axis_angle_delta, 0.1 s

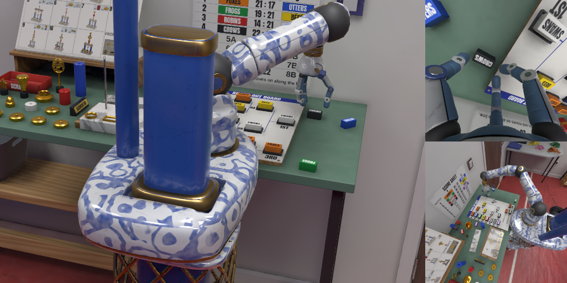R 583 -178 55, -2 0 -100, 4 100 0, 45, tips 0 -60 147, 13 8 147, -13 8 147. Base. Camera -1262 -358 764, 88 23 -43, 27 -96 4

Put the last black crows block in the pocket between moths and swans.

position: 0.1 -0.4 -0.4; rotation: -0.07 -0.86 -0.51 0.7; gripper: 4.5; thumb: 0.0 -0.1 0.0; index: 0.0 0.0 0.0; middle: 0.0 0.0 0.0
base: 0.0 0.0 0.0
